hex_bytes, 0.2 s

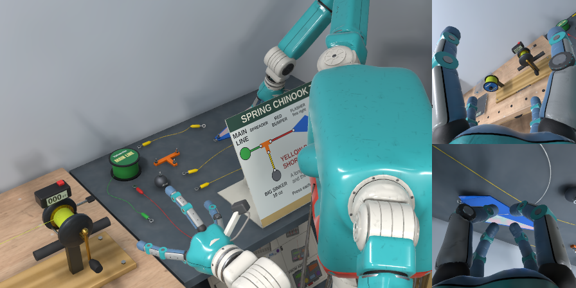R 123 1174 1842, -15 95 26, -95 -6 -30, 26, tips 0 -19 123, 19 0 123, 0 20 123, -19 0 123. L -88 827 941, -64 7 76, 76 -5 64, 126, tips 0 73 123, 73 0 123, 0 -73 123, -73 0 123. Base. Camera 1258, -1 57 82, 100 3 0

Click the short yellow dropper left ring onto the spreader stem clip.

7BBA5383478C815B66CC0800800800800800800800800800800800800800800800800800800000800800800800800800800800800800800800800800800
